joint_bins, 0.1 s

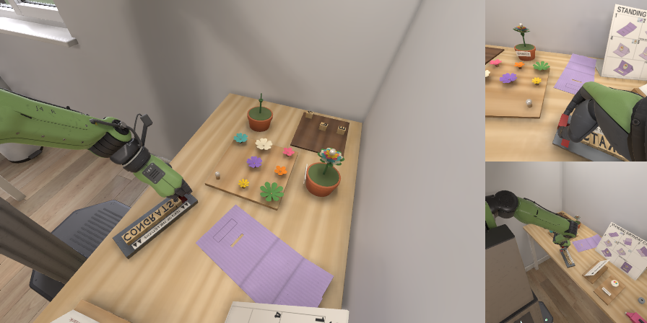R joints -46 51 86 -44 152, 170 -576 59, 39 0 -92, -30 -95 -12, 12, tips 13 28 124, 15 65 125, 7 45 65, -10 42 58. Torso joints 897. Base. Camera -99 -880 565, 61 29 -74, 42 -91 -1

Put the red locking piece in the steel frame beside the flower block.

127 128 128 130 128 0 128 128 128 128 128 128 128 128 128 128 128 128 128 128 128 128
